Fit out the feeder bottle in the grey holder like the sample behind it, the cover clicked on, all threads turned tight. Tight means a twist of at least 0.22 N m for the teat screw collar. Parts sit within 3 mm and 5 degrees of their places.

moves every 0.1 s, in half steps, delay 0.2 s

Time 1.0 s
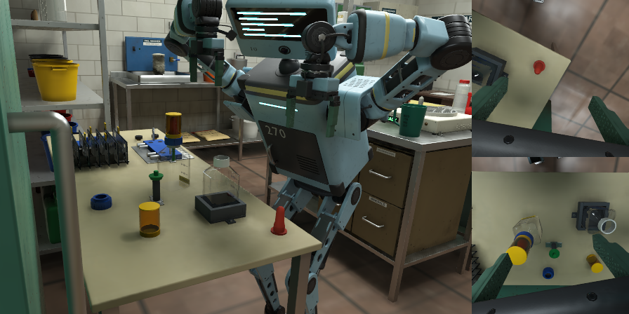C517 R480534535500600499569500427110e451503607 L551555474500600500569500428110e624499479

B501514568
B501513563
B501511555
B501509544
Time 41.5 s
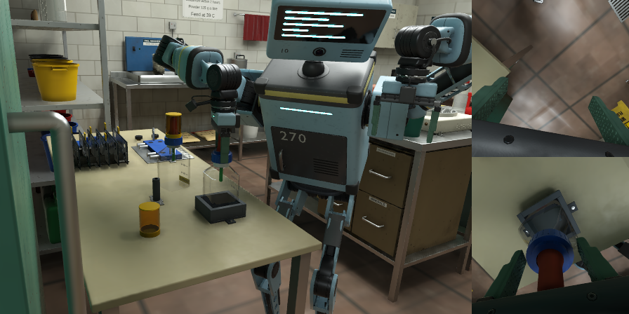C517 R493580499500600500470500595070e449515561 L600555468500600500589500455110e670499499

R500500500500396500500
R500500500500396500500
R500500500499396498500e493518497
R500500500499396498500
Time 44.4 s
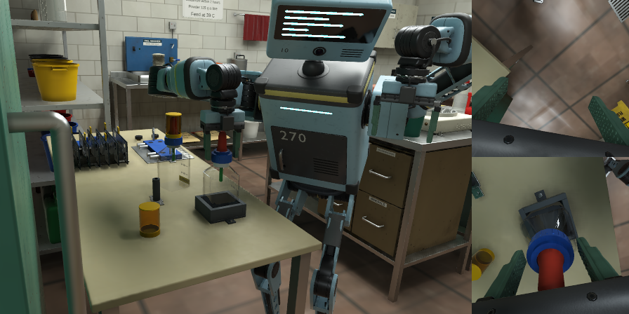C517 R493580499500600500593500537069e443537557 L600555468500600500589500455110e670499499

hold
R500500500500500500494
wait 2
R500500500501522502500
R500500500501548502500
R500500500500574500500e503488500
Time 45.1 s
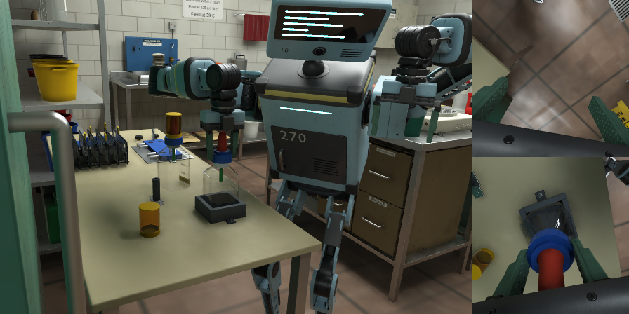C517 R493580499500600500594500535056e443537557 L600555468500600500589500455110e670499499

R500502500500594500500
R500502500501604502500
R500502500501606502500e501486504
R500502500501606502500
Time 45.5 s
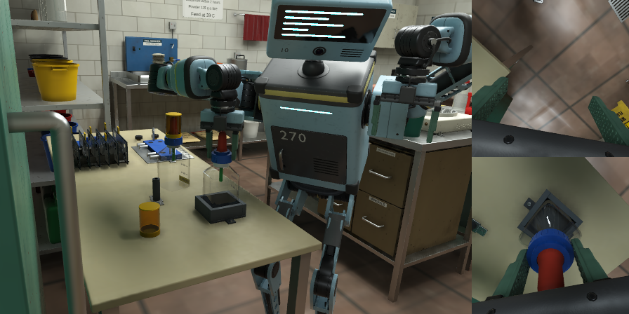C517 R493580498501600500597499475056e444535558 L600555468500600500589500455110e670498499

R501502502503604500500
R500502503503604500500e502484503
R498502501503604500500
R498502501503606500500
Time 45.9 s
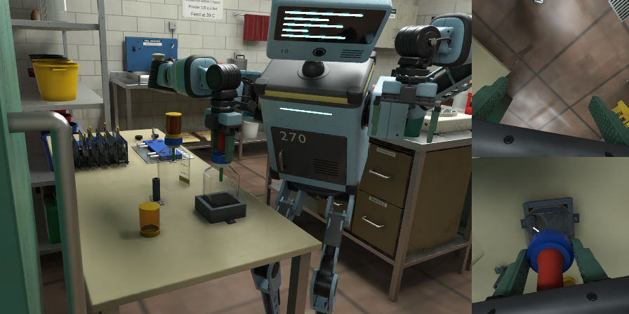C517 R493580498501600499549499413056e444533558 L600555468500600500589500455110e670499499

R500502500504606502500e504482502
R501502502504606502500
R501502502503606500500
R500502503503604500500
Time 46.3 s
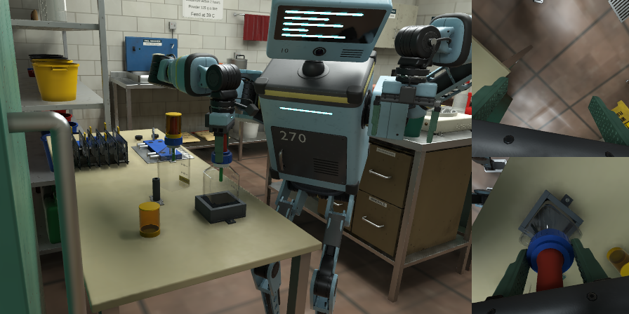C517 R493580498500600499471499404056e444529559 L600555468500600500589500455110e670499499

R500502503504604499500e505480504
R500502500503606498500
R500502500502606499500
R500502500502606499500
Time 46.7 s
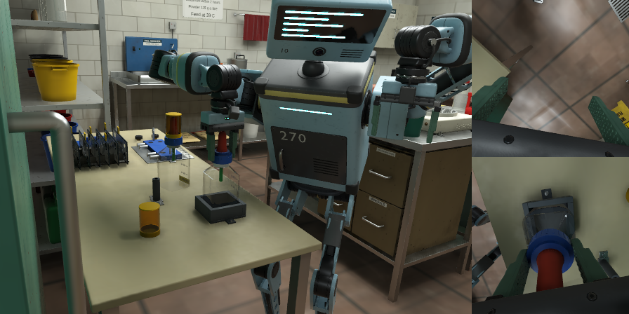C517 R493581499500600499411500454056e445525560 L600555468500600501589500455110e670499499

R500502500502606499500
R501502502502604499500e508480501
R501502502502602499500
R500502500500592500500
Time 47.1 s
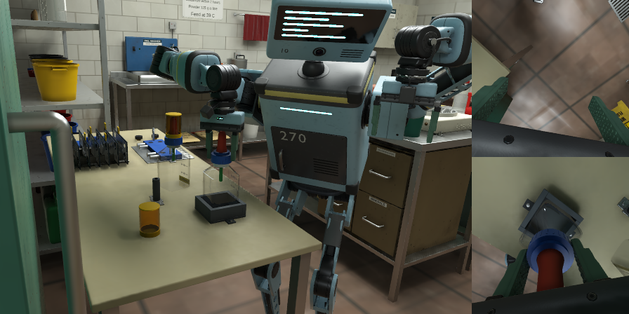C517 R493581499500600500405500532056e446522560 L600555468500600500589500455110e670499499

R500502500500578500500
R500502500502566499500
R500502500502558499500e507484503
R500502500500556500500
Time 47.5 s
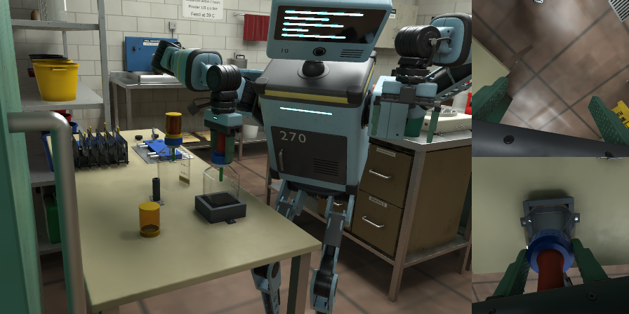C517 R493581499500600500445500583055e447519561 L600555468500600500589500455110e670499499

R500502500501556502500
R500502500501554502500
R500502500501550502500
R501502502501532502500
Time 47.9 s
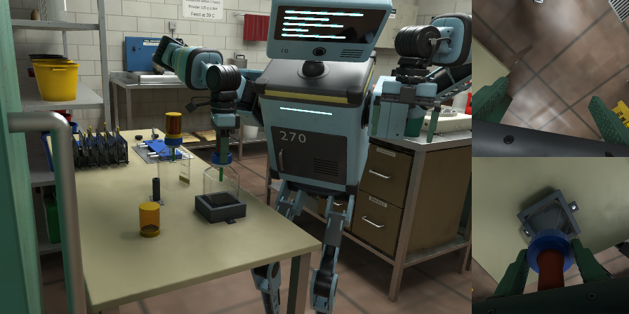C517 R493581498500600499485501599056e449516561 L600555468500600500589500455110e670499499

hold
R498500501
hold
R498500501502502499500
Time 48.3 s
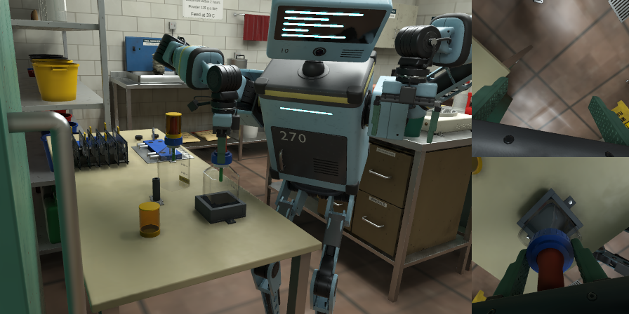C517 R493581498500600499503501600055e450514561 L600555467500600501589500455110e671499499

R498500501502512499500
R498500501502524499500
R500500500500528500500
R501500502501528502500
R501500502501522502500
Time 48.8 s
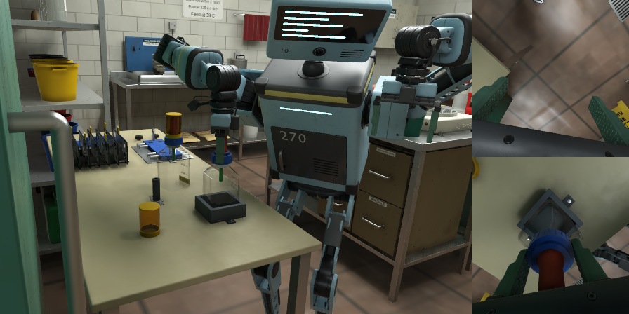C517 R493581498501600500511500599055e449514562 L600555467500600500589500455110e670499499

hold
hold
R497500502502504499514
hold
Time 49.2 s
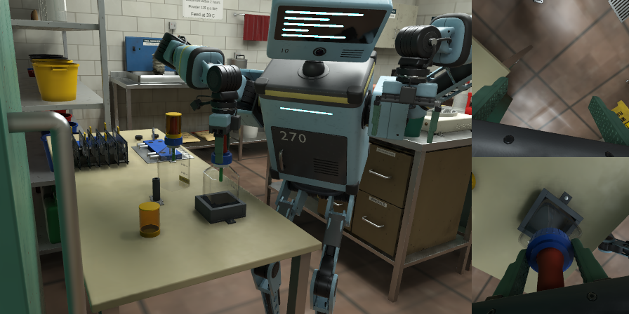C517 R493581498500600499522501597056e450513562 L600555467500600501589500455110e671499499

hold
hold
R502496499500502500500
R502478499500508500500
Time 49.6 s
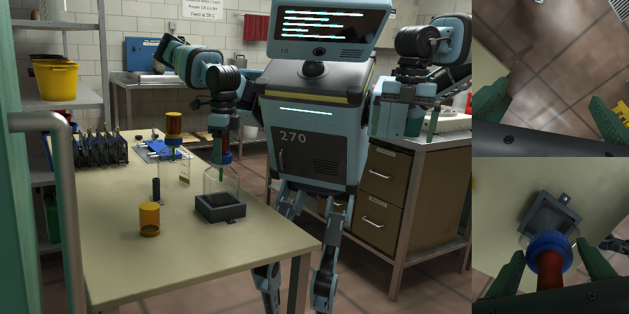C517 R493581499501600500524500597070e450514562 L600555468500600500589500455110e670499499

R499454498500516500500
R496428498501524502503
R491410491500530503500e509478509
R481416484498532501500e508484504
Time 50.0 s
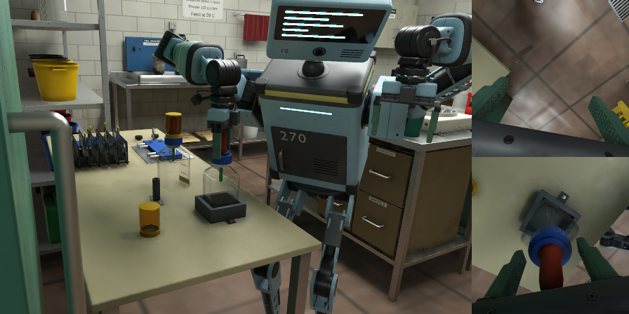C517 R493576499501600500530500595070e451511563 L600555467500600501589500455110e670499499

R467434475500532500500e513484501
R454458464500532500500e513490491
R446482455500534500500e510500483
R434508446500534500500
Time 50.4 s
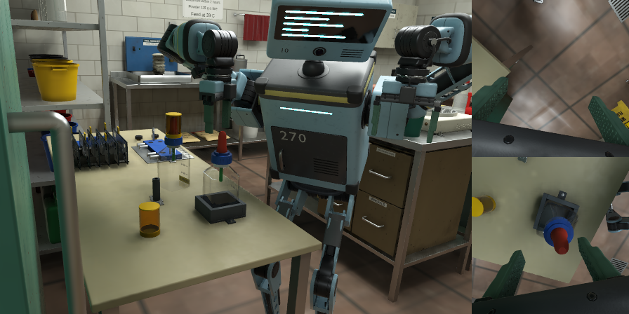C517 R488558495500600500552500586073e453507564 L600555468500600501589500455110e670499499

R426530442500532500500
R428548444500532500500
R431558446500534500500
R438566448500534503500
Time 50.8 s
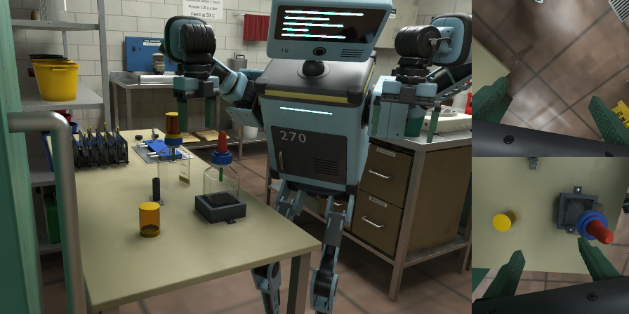C517 R474558484501600500572500570073e455509559 L600555468500600500589500455110e670499499

R442572453500532503500
R447580457498532501500
R452584461498532501500
R459588468498534501500
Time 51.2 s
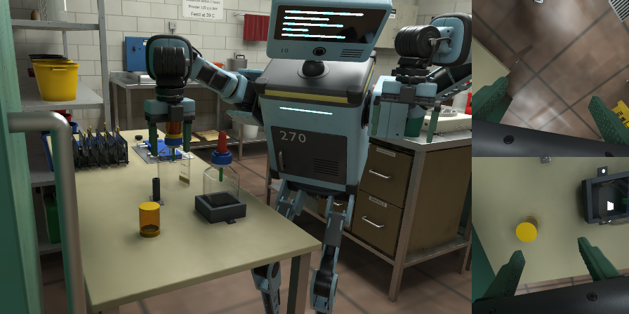C517 R460573473500600501587500549073e456519550 L600555468500600500589500455110e670499499

R470586475498532501500
R482570486500526500500
R493548493500518500500
R498524497
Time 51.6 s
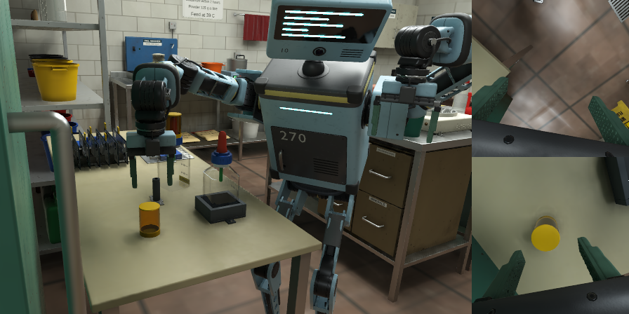C517 R451592466500600500597500526073e458530542 L600555467500600500589500455110e670499499

R500508500498502501500
hold
R500498500500500500500
hold
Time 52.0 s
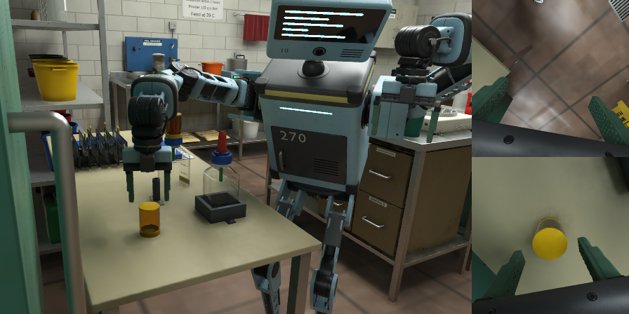C517 R450598465500600500599500517073e458534541 L600555467500600500589500455110e671499499

hold
R500520500
R500540500
R498560501
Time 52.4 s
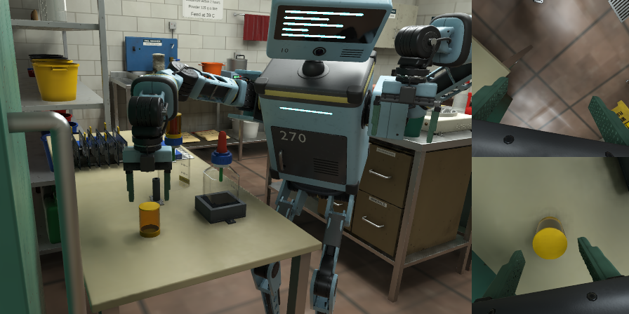C517 R450598465500600500599500517073e458534541 L600555467500600500589500455110e670499499

R498568501
R500558500
R500540500
R500520500
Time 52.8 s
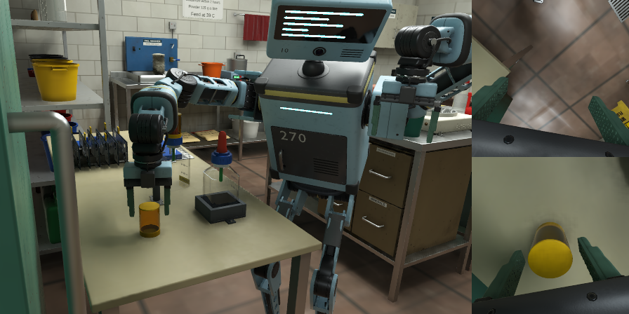C517 R450610465500600500599500517073e457540540 L600555468500600500589500455110e670499499

R500506500
hold
R500500500500500500471
hold
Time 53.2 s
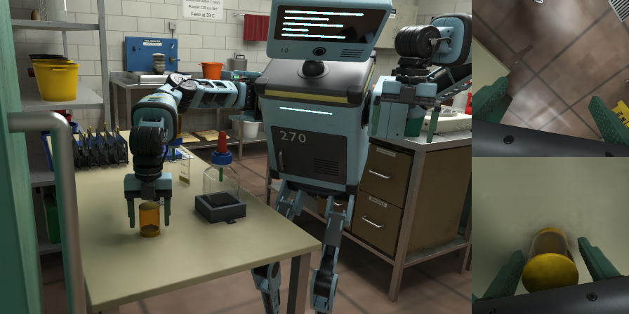C517 R450616465500600500598500517073e457543540 L600555468500600500589500455110e671499499

hold
hold
hold
hold
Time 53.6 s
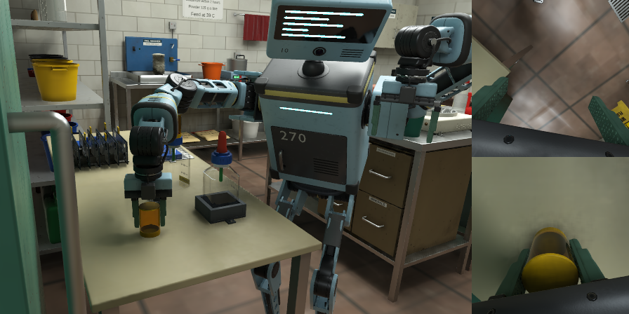C517 R450616465500600500598500517050e457543540 L600555468500600500589500455110e670499499

R500496500
R500476500500496500490
R501450502500492500500
R505422504500486500500e500452510 Le501500502
R510404507500480500500
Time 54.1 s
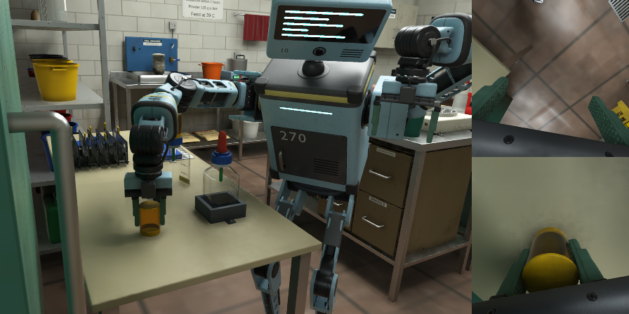C517 R450614465500600500598500519050e457542540 L600555467500600501589500455110e670499499

R514394512500480500500
R520396518502480499500
R529400523502480499500
R537404528500480500500
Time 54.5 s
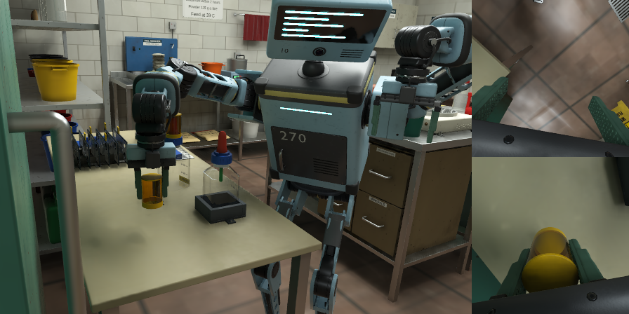C517 R452594466500600499595500531050e457530543 L600555468500600501589500455110e670499499

R543408536500480500500
R549414541502480499500
R557422545502480499500
R561428547500480500500
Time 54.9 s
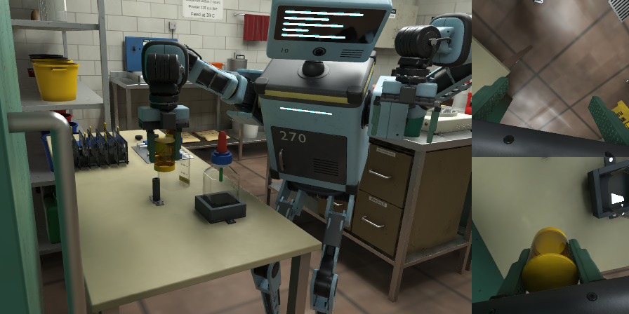C517 R460572473500600499589500546050e456518550 L600555467500600501589500455110e670499499

R567436553500480500500e504454536
R572446556502480499500e506458535
R576460561502480499500
R576472561502480499500
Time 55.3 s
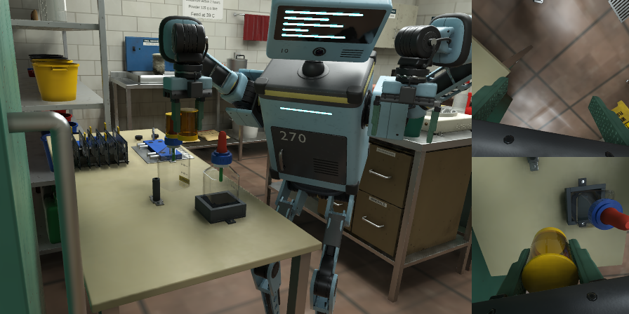C517 R473556483500600499581501559050e456508559 L600555467500600501589500455110e670499499

R563492550502480499500
R547514535502480499500
R526538519502480499500
R509554506500480500500
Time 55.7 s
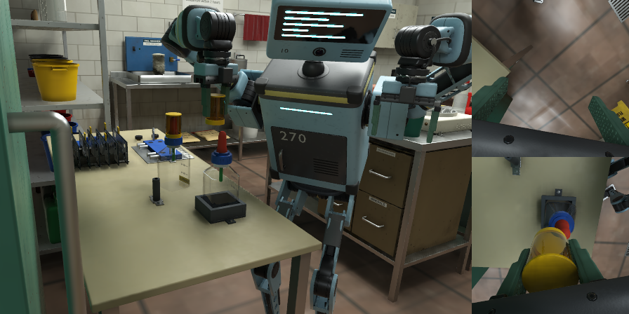C517 R489550496499600500570501571050e456502565 L600555468500600500589500455110e670499499

R503554500499484498500
R500546500499488498500
R500526500500494500500
hold
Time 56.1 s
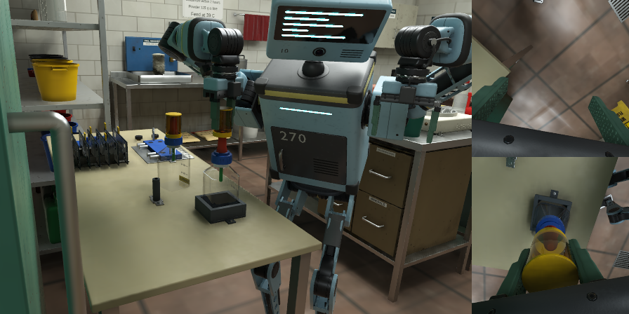C517 R493560499500600500560500580050e453506565 L600555467500600501589500455110e670499499

R500500500
hold
R500502500
R500514500
R499526498
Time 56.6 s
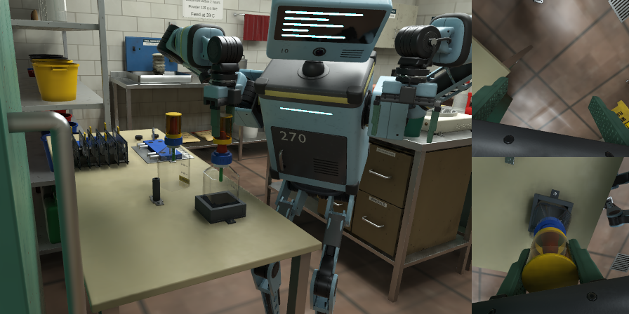C517 R493563499500600500557500582050e452507564 L600555468500600500589500455110e670499499

R499530498
R500530500e498506497
R501526502e499504498
R502520499e498506497
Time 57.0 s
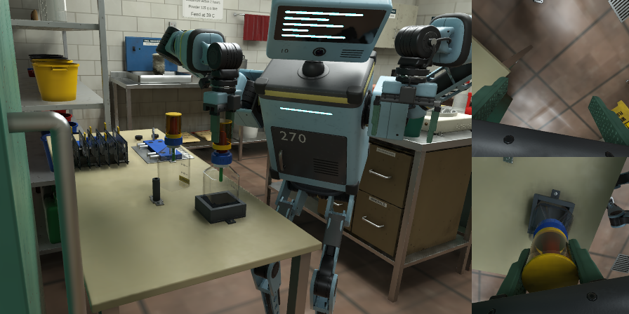C517 R493568498500600500558500582050e452509563 L600555467500600500589500455110e670499499

R500520500e498506497
R500524500
R500526500
R500524500
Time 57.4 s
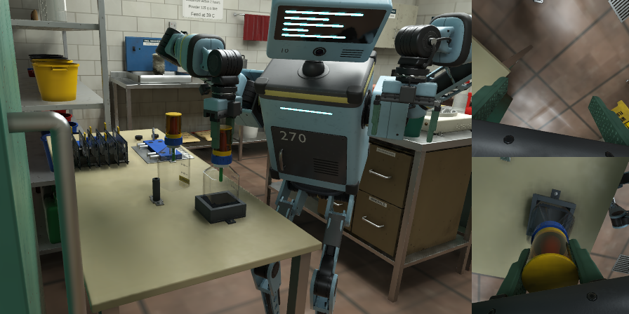C517 R493571498500600499558501582050e451510563 L600555468500600500589500455110e670499499

hold
hold
R500512500
R500504500502500499530
R500500500
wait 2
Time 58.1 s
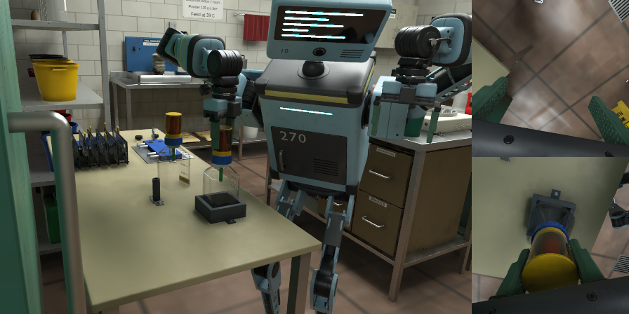C517 R493572498500600500558500582058e451510563 L600555468500600501589500455110e670499499

R500496500
R499476498
R499450498
R500422500
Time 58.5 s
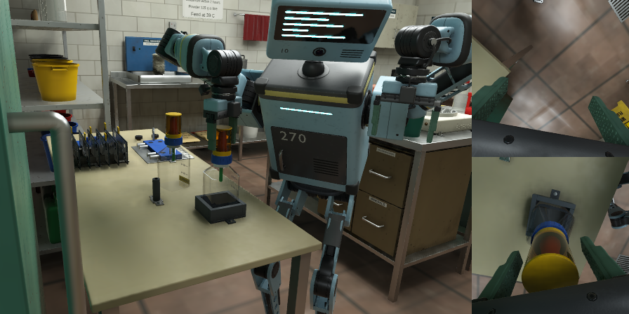C517 R493571498500600500558500582080e451510563 L600555468500600500589500455110e670499499

R504404502
R517404517
R531418532
R534448537
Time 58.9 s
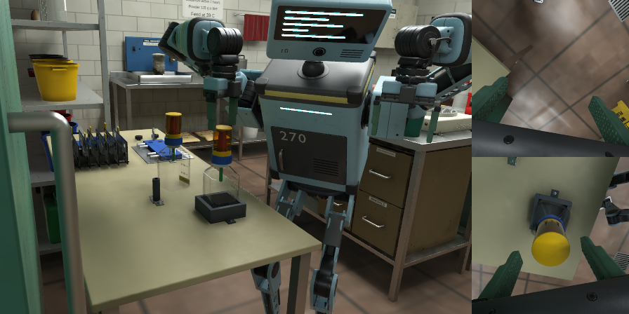C517 R493555499500600500558500582080e454505565 L600555468500600500589500455110e670499499

R530478535
R517494520
hold
hold
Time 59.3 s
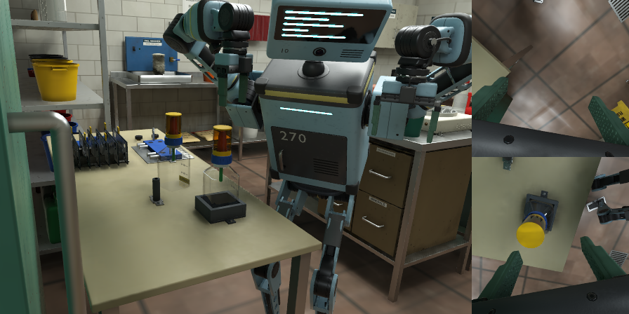C517 R500543506500600500557500582080e457499569 L600555468500600500589500455110e670499499

hold
R500500500
hold
hold
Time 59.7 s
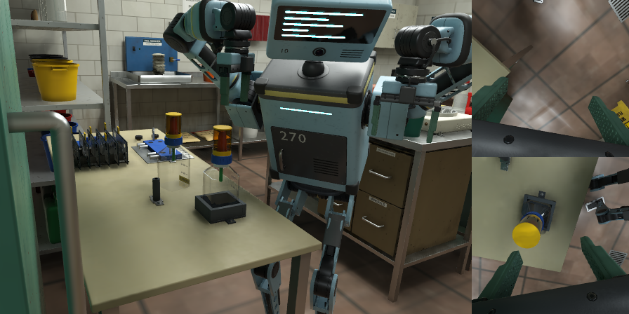C517 R500543507500600500558500582080e457499569 L600555467500600501589500455110e670499499

hold
hold
hold
hold
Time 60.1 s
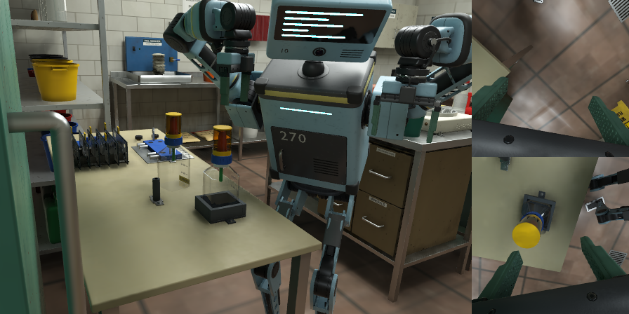C517 R500543507500600500558500582080e457499569 L600555468500600500589500455110e670499499

hold
hold
hold
hold
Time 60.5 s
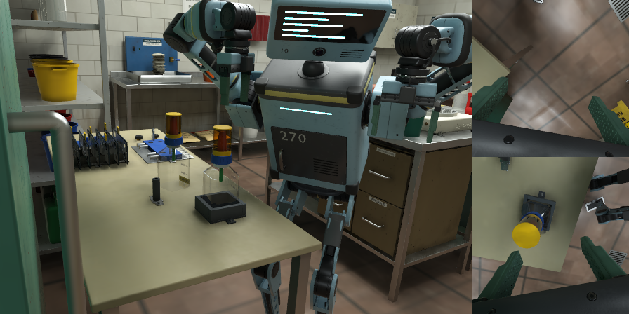C517 R500543507500600500558500582080e457499569 L600555468500600500589500455110e670499499

done
